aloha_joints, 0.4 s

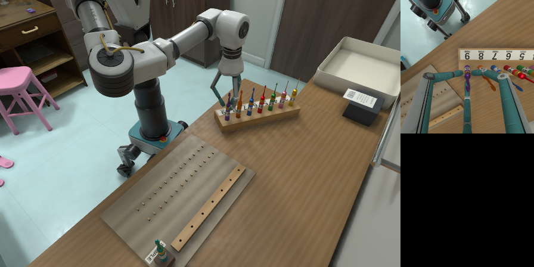R joints 67 42 -80 120 70 -94 62, 499 -124 124, 3 -1 -100, 97 24 2, 24, tips 0 -18 200, 16 9 199, -16 9 199. Torso joints 395. Base. Camera 724 -790 724, -31 60 -74, 89 45 -1
[1.170, 0.739, -1.395, 2.098, 1.217, -1.632, 1.077, 0.14, 0.000, -0.018, 0.200, 0.016, 0.009, 0.199, -0.016, 0.009, 0.199, 0.395, 0.000, 0.000, 0.000]

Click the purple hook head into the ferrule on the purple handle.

[1.224, 0.744, -1.346, 2.131, 1.297, -1.693, 1.096, 0.14, 0.000, -0.018, 0.200, 0.016, 0.009, 0.199, -0.016, 0.010, 0.199, 0.395, 0.000, 0.000, 0.000]
